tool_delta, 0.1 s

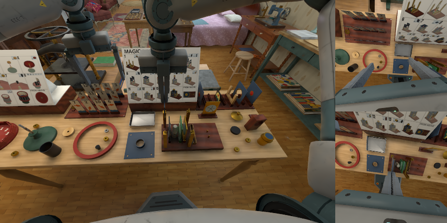R -12 308 326, 0 100 1, 100 0 3, 2. L -258 298 431, 0 100 0, 97 0 25, 128. Base. Camera 607, 0 76 65, 100 0 0

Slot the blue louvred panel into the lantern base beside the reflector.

R500499505500500500498 L500500500 B500500500
